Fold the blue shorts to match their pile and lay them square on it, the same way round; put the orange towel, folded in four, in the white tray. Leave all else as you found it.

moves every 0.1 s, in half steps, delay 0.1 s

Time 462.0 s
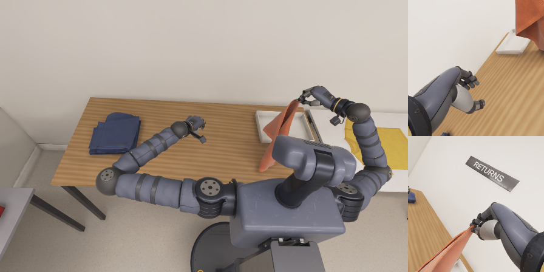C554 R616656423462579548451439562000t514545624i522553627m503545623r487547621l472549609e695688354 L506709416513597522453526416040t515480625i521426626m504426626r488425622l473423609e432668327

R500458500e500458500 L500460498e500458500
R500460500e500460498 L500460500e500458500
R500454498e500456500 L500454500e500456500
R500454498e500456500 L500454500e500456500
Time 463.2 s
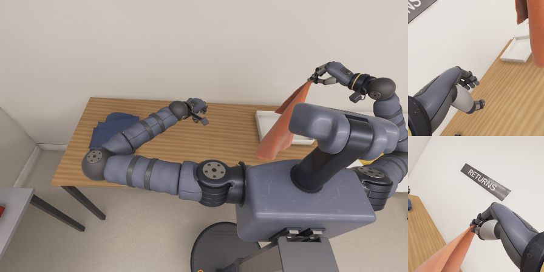C554 R616627423462579548451439562000t514545624i522553627m503545623r487547621l472549609e695659354 L506680416513597522453526416040t515480625i521426626m504426626r488425622l473423609e432640327

R502476500e503470493 L500474500e500464500
R502486500e501484496 L500484500e500480500
R500494500
hold
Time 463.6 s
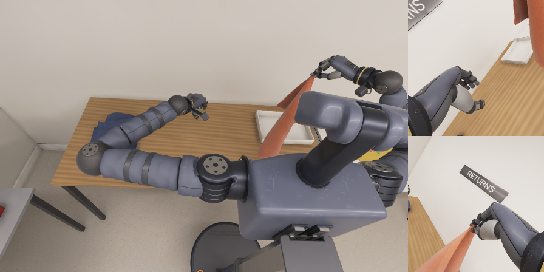C554 R616622423462579548451439562000t514545624i522553627m503545623r487547621l472549609e696653353 L506675416513597523453526416040t515480625i521426626m504426626r488425622l473423609e432632327

hold
hold
hold
hold
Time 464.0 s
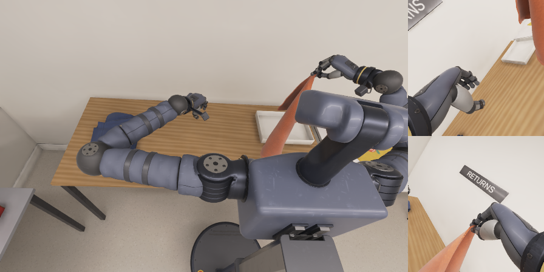C554 R616621423462579548451439562000t514545624i522553627m503545623r487547621l472549609e695653353 L506675416513597522453526416040t515480625i521426626m504426626r488425622l473423609e432632327

hold
hold
hold
hold
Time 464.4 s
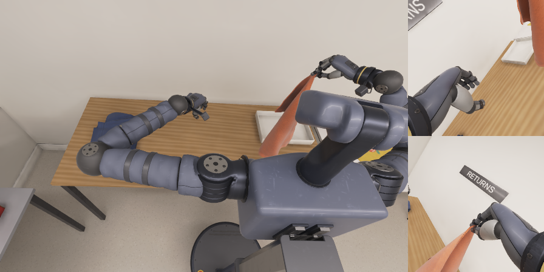C554 R616621423462579548451439562000t514545624i522553627m503545623r487547621l472549609e695653353 L506675416513597522453526416040t515480625i521426626m504426626r488425622l473423609e432632327

hold
hold
hold
hold
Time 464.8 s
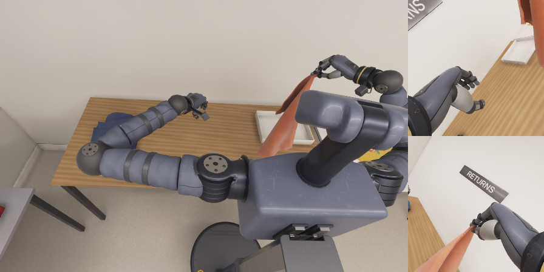C554 R616621423462579548451439562000t514545624i522553627m503545623r487547621l472549609e695653353 L506675416513597522453526416040t515480625i521426626m504426626r488425622l473423609e432632327

hold
hold
hold
hold
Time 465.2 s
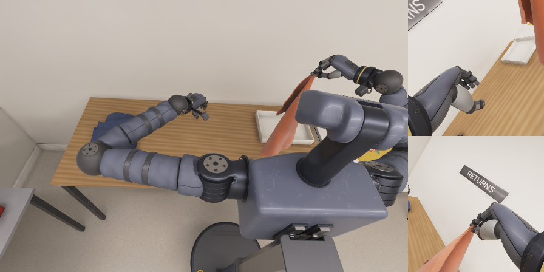C554 R616621423462579548451439562000t514545624i522553627m503545623r487547621l472549609e695653353 L506675416513597522453526416040t515480625i521426626m504426626r488425622l473423609e432632327

hold
hold
hold
hold
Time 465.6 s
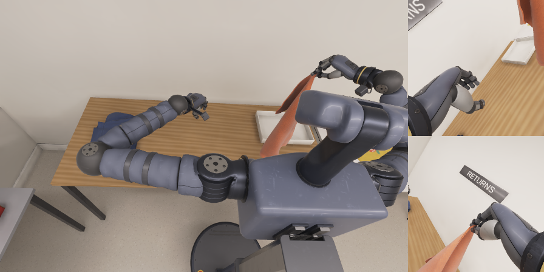C554 R616621423462579548451439562000t514545624i522553627m503545623r487547621l472549609e695653353 L506675416513597522453526416040t515480625i521426626m504426626r488425622l473423609e432632327

hold
hold
hold
hold
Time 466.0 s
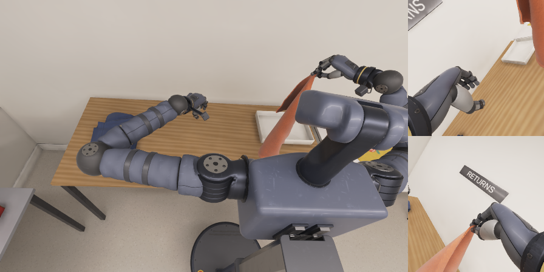C554 R616621423462579548451439562000t514545624i522553627m503545623r487547621l472549609e695653353 L506675416513597522453526416040t515480625i521426626m504426626r488425622l473423609e432632327

hold
hold
hold
hold
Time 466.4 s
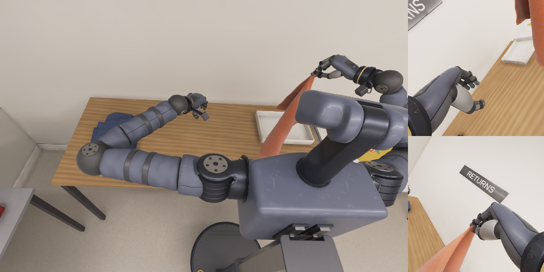C554 R616621423462579548451439562000t514545624i522553627m503545623r487547621l472549609e695653353 L506675416513597522453526416040t515480625i521426626m504426626r488425622l473423609e432632327

hold
hold
hold
hold
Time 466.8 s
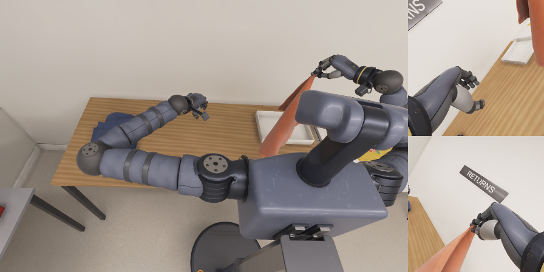C554 R616621423462579548451439562000t514545624i522553627m503545623r487547621l472549609e695653353 L506675416513597522453526416040t515480625i521426626m504426626r488425622l473423609e432632327

hold
hold
hold
hold
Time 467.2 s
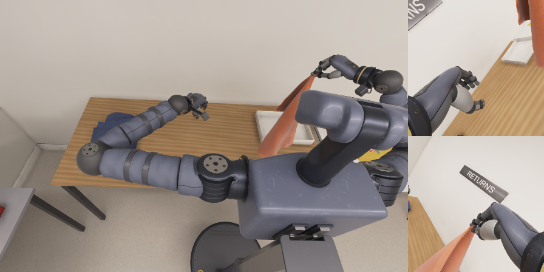C554 R616621423462579548451439562000t514545624i522553627m503545623r487547621l472549609e695653353 L506675416513597522453526416040t515480625i521426626m504426626r488425622l473423609e432632327

hold
hold
hold
hold
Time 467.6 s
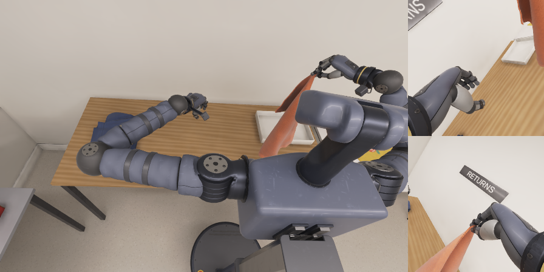C554 R616621423462579548451439562000t514545624i522553627m503545623r487547621l472549609e695653353 L506675416513597522453526416040t515480625i521426626m504426626r488425622l473423609e432632327

hold
hold
hold
hold
